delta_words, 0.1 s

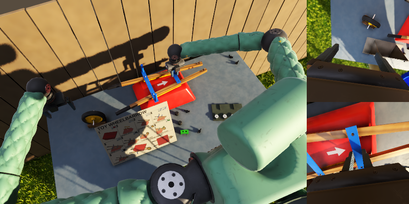R 54 1135 859, 0 100 0, 93 0 37, 25. L -520 900 483, 0 100 0, 94 0 35, 110. Base. Camera 1303, -7 87 50, 100 8 0

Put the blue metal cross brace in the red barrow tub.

R right 1 down 5 tipaway 0 close 25 L right 1 tipaway 0 B500500500
